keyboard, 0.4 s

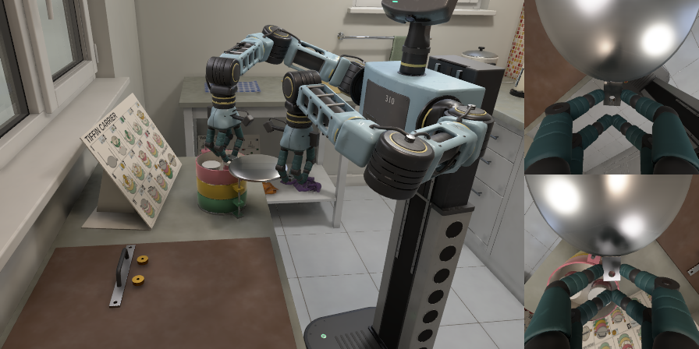R -89 438 1014, 0 100 0, -59 0 -81, 16, tips 19 -16 130, 19 16 130, -19 5 127, -19 -5 127. L 91 439 886, 0 100 1, 54 0 84, 17, tips 19 17 131, 19 -16 130, -19 -5 129, -19 6 129. Base. Camera 636, 1 44 90, 100 -2 0

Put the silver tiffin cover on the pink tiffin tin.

R> a1 f1 w2 x15 L> a1 w2 x15 B 18 -24 -11.3
